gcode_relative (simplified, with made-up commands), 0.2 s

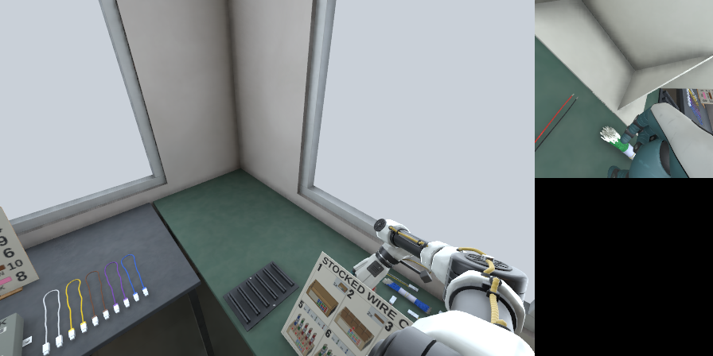R 212 -603 841, 26 -5 -96, 6 100 -3, 20, tips 15 23 124, 15 71 126, 6 43 74, -10 40 66, -22 39 60. Base. Head -40 32. Camera 58 -65 1573, 65 -55 -53, -64 -76 0

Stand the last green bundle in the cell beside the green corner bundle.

G91 G1 X-2.0 Y-0.6 Z-1.6 A-0.3 B-0.1 C0.3 S19.8
